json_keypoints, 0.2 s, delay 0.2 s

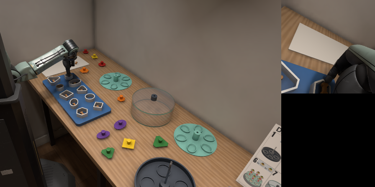R 362 -322 67, 1 0 -100, 100 6 1, 17, tips 19 31 149, 20 78 150, 9 54 77, -13 51 68. Base. Camera -919 -326 812, 75 -31 -58, -31 -95 10
{"arm": {"points": [360.9, -321.7, 187.3, 344.1, -322.9, 67.1, 380.6, -320.6, 67.5], "thumb": [19.4, 30.6, 148.7], "index": [20.5, 78.5, 150.4], "middle": [8.5, 54.0, 76.5], "ring": [-13.3, 51.4, 68.0]}, "base": [0.0, 0.0, 0.000]}

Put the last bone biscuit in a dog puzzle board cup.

{"arm": {"points": [365.7, -322.4, 195.0, 344.5, -323.8, 74.7, 389.7, -321.2, 75.2], "thumb": [19.4, 25.6, 148.7], "index": [19.5, 85.6, 150.4], "middle": [8.1, 53.8, 83.7], "ring": [-13.2, 48.2, 75.9]}}
